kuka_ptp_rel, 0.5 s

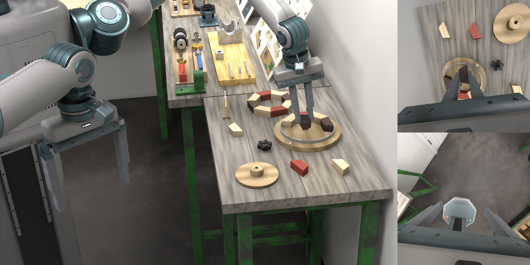R joints 96 18 -79 120 -79 98 -77, 442 -8 1080, 0 0 -100, 0 -100 0, 128. L joints 51 113 -83 111 85 -53 -25, 273 722 890, 8 12 -99, -47 -87 -15, 25. Torso joints 722. Base. Camera 1359 -376 1760, -71 48 -51, 59 81 -6

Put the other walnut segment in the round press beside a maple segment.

R: PTP_REL {A1 -0.03, A2 -0.02, A3 -0.03, A4 -0.12, A5 -0.03, A6 0.01, A7 -0.11}
L: PTP_REL {A1 -0.68, A2 3.67, A3 -4.45, A4 2.27, A5 -1.17, A6 5.08, A7 -1.52}
L: GRIP(0.0)
